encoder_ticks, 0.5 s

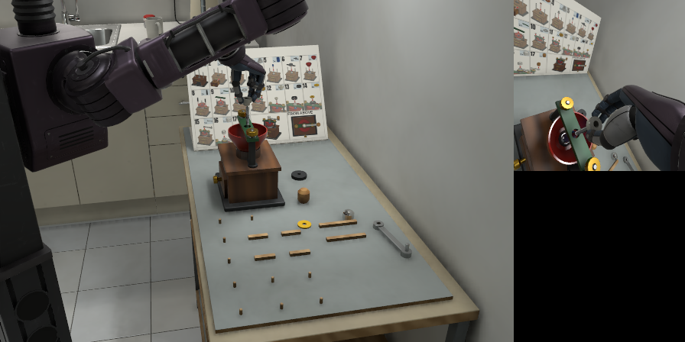R joints 122 36 -119 125 68 -69 98, 472 -84 263, -1 0 -100, 100 -8 -1, 18, tips 13 24 104, 20 55 105, 5 55 105, -9 35 47, -18 35 43. Torso joints 687. Base. Camera -318 -889 656, 63 62 -46, 70 -72 0
3441,2462,691,3470,2823,1260,3158,18,13,24,104,20,55,105,5,55,105,-9,35,47,-18,35,43,687,0,0,2048

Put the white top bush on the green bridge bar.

3420,2461,684,3473,2794,1263,3174,3,13,36,101,19,51,104,5,49,103,-9,36,47,-18,34,44,687,0,0,2048
